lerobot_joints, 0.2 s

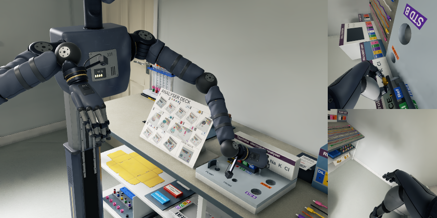R joints 68 62 -46 126 64 -95 53, 486 -257 459, 0 0 -100, 100 0 0, 96, tips 15 -12 123, 21 106 124, 4 106 125, -13 107 122, -28 104 102. L joints 61 33 -107 54 21 -77 60, 581 491 108, -31 78 -54, -93 -37 0, 9, tips 15 -31 123, 15 -66 125, 7 -44 64, -10 -41 57, -21 -40 52. Torso joints 918. Base. Camera 1268 -690 894, -69 61 -39, 65 76 3
{"right_j1.pos": 67.8, "right_j2.pos": 61.5, "right_j3.pos": -45.8, "right_j4.pos": 126.0, "right_j5.pos": 63.8, "right_j6.pos": -95.3, "right_j7.pos": 52.8, "right_grip.pos": 100, "right_thumb_x.pos": 14.9, "right_thumb_y.pos": -12.1, "right_thumb_z.pos": 123.0, "right_index_x.pos": 21.1, "right_index_y.pos": 105.6, "right_index_z.pos": 124.2, "right_middle_x.pos": 4.0, "right_middle_y.pos": 106.3, "right_middle_z.pos": 125.3, "right_ring_x.pos": -12.5, "right_ring_y.pos": 106.7, "right_ring_z.pos": 121.6, "right_little_x.pos": -28.2, "right_little_y.pos": 104.4, "right_little_z.pos": 102.2, "left_j1.pos": 61.3, "left_j2.pos": 33.3, "left_j3.pos": -106.7, "left_j4.pos": 54.0, "left_j5.pos": 20.6, "left_j6.pos": -77.3, "left_j7.pos": 59.8, "left_grip.pos": 9, "left_thumb_x.pos": 15.1, "left_thumb_y.pos": -30.6, "left_thumb_z.pos": 123.4, "left_index_x.pos": 15.0, "left_index_y.pos": -65.6, "left_index_z.pos": 124.8, "left_middle_x.pos": 6.9, "left_middle_y.pos": -43.8, "left_middle_z.pos": 63.9, "left_ring_x.pos": -9.7, "left_ring_y.pos": -40.8, "left_ring_z.pos": 57.5, "left_little_x.pos": -21.3, "left_little_y.pos": -39.8, "left_little_z.pos": 52.1, "t1.pos": 918.1, "forward.pos": 0.0, "left.pos": 0.0, "turn_left.pos": 0.0}

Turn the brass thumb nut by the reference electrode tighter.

{"right_j1.pos": 67.7, "right_j2.pos": 61.6, "right_j3.pos": -45.8, "right_j4.pos": 125.8, "right_j5.pos": 63.8, "right_j6.pos": -95.1, "right_j7.pos": 52.6, "right_grip.pos": 100, "right_thumb_x.pos": 14.9, "right_thumb_y.pos": -12.0, "right_thumb_z.pos": 123.1, "right_index_x.pos": 21.1, "right_index_y.pos": 105.6, "right_index_z.pos": 124.2, "right_middle_x.pos": 3.9, "right_middle_y.pos": 106.3, "right_middle_z.pos": 125.3, "right_ring_x.pos": -12.6, "right_ring_y.pos": 106.7, "right_ring_z.pos": 121.6, "right_little_x.pos": -28.2, "right_little_y.pos": 104.3, "right_little_z.pos": 102.2, "left_j1.pos": 62.9, "left_j2.pos": 35.8, "left_j3.pos": -110.5, "left_j4.pos": 59.4, "left_j5.pos": 18.5, "left_j6.pos": -75.2, "left_j7.pos": 61.1, "left_grip.pos": 0, "left_thumb_x.pos": 21.4, "left_thumb_y.pos": -72.5, "left_thumb_z.pos": 99.7, "left_index_x.pos": 24.8, "left_index_y.pos": -20.3, "left_index_z.pos": 98.0, "left_middle_x.pos": 6.9, "left_middle_y.pos": -43.8, "left_middle_z.pos": 63.0, "left_ring_x.pos": -9.8, "left_ring_y.pos": -41.0, "left_ring_z.pos": 57.3, "left_little_x.pos": -21.0, "left_little_y.pos": -40.2, "left_little_z.pos": 51.5, "t1.pos": 918.1, "forward.pos": 0.0, "left.pos": 0.0, "turn_left.pos": 0.0}
